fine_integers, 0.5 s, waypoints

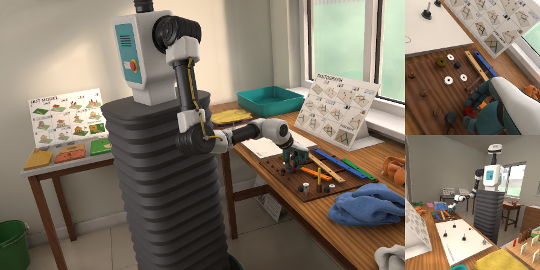R 345 -323 27, 0 0 -100, 100 1 0, 16, tips 15 29 124, 24 60 125, 6 61 125, -10 40 66, -21 39 60. Base. Camera -594 -1126 634, 52 78 -34, 80 -59 -12
34497,-32263,2654,22054,22328,49,1642,1495,2882,12388,2396,5978,12547,616,6070,12489,-986,4019,6579,-2118,3912,5961,0,0,0

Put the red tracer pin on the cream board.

34598,-32132,4533,22182,22255,-70,25,1584,3985,12113,2295,5420,12380,579,5577,12299,-982,4014,6061,-2023,4014,5482,-1,0,2
